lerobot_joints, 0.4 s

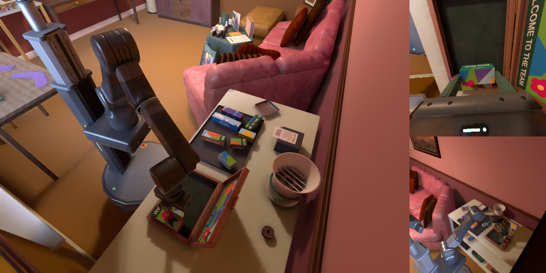R joints 30 49 68 0 63 -111, 538 -358 82, 0 -1 -100, 99 -16 0, 78. Torso joints 364. Base. Camera 722 -572 768, -22 62 -76, 94 33 0
{"j1.pos": 30.4, "j2.pos": 49.0, "j3.pos": 68.0, "j4.pos": -0.3, "j5.pos": 62.6, "j6.pos": -111.0, "grip.pos": 71, "t1.pos": 363.6, "forward.pos": 0.0, "left.pos": 0.0, "turn_left.pos": 0.0}

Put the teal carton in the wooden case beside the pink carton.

{"j1.pos": 30.4, "j2.pos": 50.4, "j3.pos": 68.7, "j4.pos": -0.3, "j5.pos": 60.6, "j6.pos": -111.1, "grip.pos": 70, "t1.pos": 363.6, "forward.pos": 0.0, "left.pos": -0.2, "turn_left.pos": 0.0}
